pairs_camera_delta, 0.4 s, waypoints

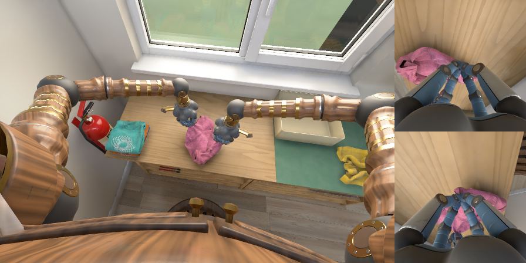R 131 40 960, -10 45 88, -93 27 -25, 1, tips 0 -9 179, 9 0 181, 1 12 180, -12 3 181. L -45 -50 996, 11 48 87, -77 -52 38, 0, tips 0 9 181, 11 2 183, -1 -11 182, -12 -1 182. Base. Camera 1780, 0 -47 -88

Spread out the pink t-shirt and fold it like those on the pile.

R: position x=+14 y=-13 z=-20 rotation rx=-0.4 ry=+2.0 rz=+5.3 grip=-1 thumb thumb_x=+0 thumb_y=+28 thumb_z=-19 index index_x=-41 index_y=+0 index_z=-34 middle middle_x=-1 middle_y=-40 middle_z=-30 ring ring_x=+42 ring_y=-2 ring_z=-33 | L: position x=-26 y=-6 z=-22 rotation rx=-0.8 ry=-2.4 rz=-5.6 grip=-1 thumb thumb_x=+0 thumb_y=-30 thumb_z=-21 index index_x=-47 index_y=-2 index_z=-35 middle middle_x=+2 middle_y=+44 middle_z=-33 ring ring_x=+45 ring_y=+0 ring_z=-34 | base forward=+0 left=+0 turn_left=+0.0
